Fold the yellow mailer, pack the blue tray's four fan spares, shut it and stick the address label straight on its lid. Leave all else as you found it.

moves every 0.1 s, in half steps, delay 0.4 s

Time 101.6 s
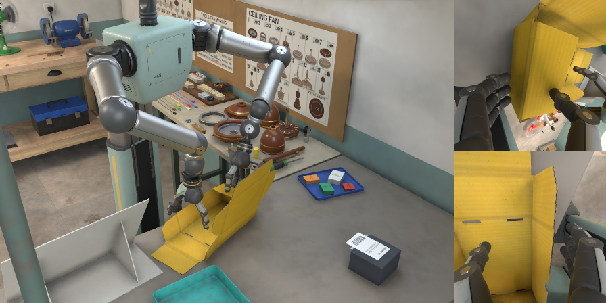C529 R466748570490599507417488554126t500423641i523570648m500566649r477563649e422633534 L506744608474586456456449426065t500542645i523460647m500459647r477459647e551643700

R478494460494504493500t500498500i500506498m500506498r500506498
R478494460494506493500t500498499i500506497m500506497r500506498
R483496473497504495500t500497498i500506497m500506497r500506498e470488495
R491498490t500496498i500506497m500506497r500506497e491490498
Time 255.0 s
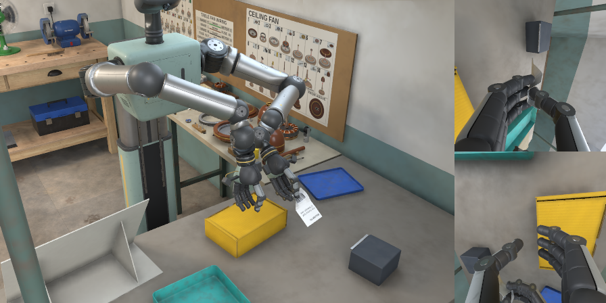C529 R521718547515598484433521571023t500479645i523520646m500519647r477520646e444614552 L551719562548560436536420452000t500506644i523498644m500493648r477498644e562672674

L453506512e368634499
L459508517505498503500e370612508
L459506517t500494498m500514493e391578509
L451504517502498501500e418550511
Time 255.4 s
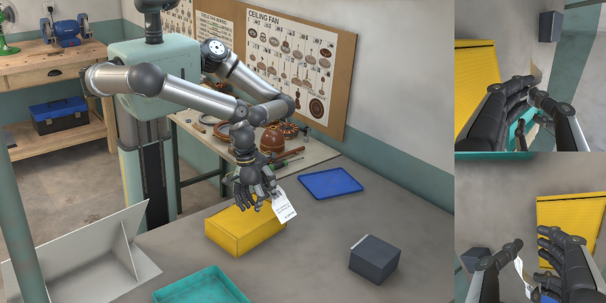C529 R521718547515598484433521571023t500479645i523520646m500519647r477520646e444613552 L535719567546563438538423449000t500506644i523498644m500493648r477498644e546695668

L427504523505498503500e422542520
L411508525507500504500e439528522
L438524516e511496512
R499502504 L478538503e579466501
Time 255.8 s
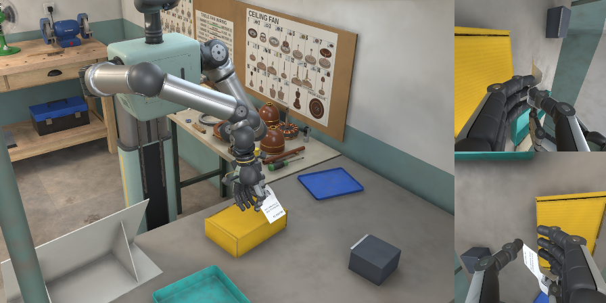C529 R521718547515598484433521571023t500479645i523520646m500519647r477520646e444614552 L526720569544566440540425447000t500506644i523498644m500493648r477498644e521714670

R513514517 L495544503498500499500e597452494
R525526533 L492544510e587448486
R527530541 L489538515498500499500e569450480
R522528538 L485532514498500499500e556454476
